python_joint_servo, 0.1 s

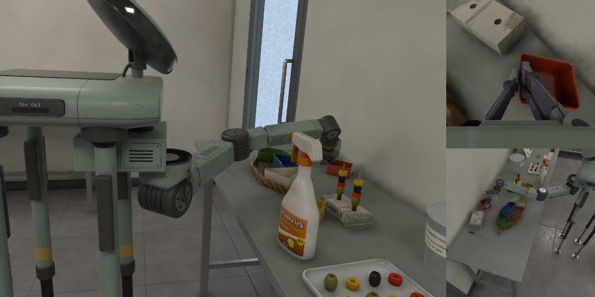R joints -55 100 88 51 119 73 -57, 901 467 974, 37 58 -73, 84 -54 0, 3. Torso joints 618. Base. Camera 230 -892 1416, 15 95 -27, 99 -14 5
arm.servo_j([-0.963, 1.744, 1.529, 0.894, 2.079, 1.272, -0.993])
arm.gripper.move(0.003)
torso.move(0.618)
base.move(0.000, 0.000, 0.000)

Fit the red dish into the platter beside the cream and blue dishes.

arm.servo_j([-0.961, 1.749, 1.526, 0.890, 2.076, 1.275, -0.989])
arm.gripper.move(0.000)
